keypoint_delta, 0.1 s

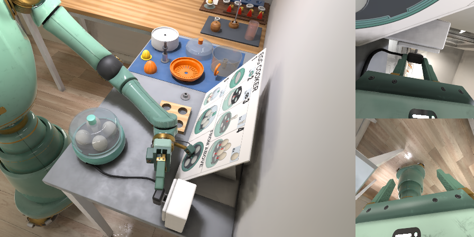R -496 561 181, 0 100 0, -75 0 -67, 110. L -10 570 215, -4 0 -100, -2 -100 0, 39. Base. Camera 1517, 5 78 62, 100 -7 0

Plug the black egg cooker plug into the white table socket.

R500500500 L513499495509540501508462501 B500500500
